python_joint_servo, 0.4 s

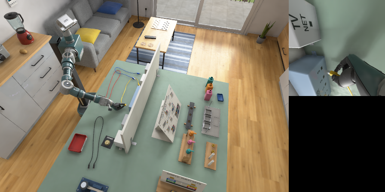R joints 82 81 -112 81 -49 26 -63, 571 -464 903, 85 48 -21, -12 -21 -97, 1, tips 17 36 124, 16 58 125, 6 45 63, -10 43 56, -22 42 51. Torso joints 722. Base. Camera 813 -1389 2289, -3 60 -80, 100 3 -1
arm.servo_j([1.431, 1.410, -1.959, 1.416, -0.861, 0.449, -1.097])
arm.gripper.move(0.001)
arm.move_thumb(0.017, 0.036, 0.124)
arm.move_index(0.016, 0.058, 0.125)
arm.move_middle(0.006, 0.045, 0.063)
arm.move_ring(-0.010, 0.043, 0.056)
arm.move_little(-0.022, 0.042, 0.051)
torso.move(0.722)
base.move(0.000, 0.000, 0.000)

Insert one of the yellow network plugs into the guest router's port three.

arm.servo_j([1.124, 1.357, -1.677, 1.199, -0.377, 0.654, -1.569])
arm.gripper.move(0.000)
arm.move_thumb(0.019, 0.058, 0.116)
arm.move_index(0.020, 0.037, 0.115)
arm.move_little(-0.021, 0.042, 0.051)
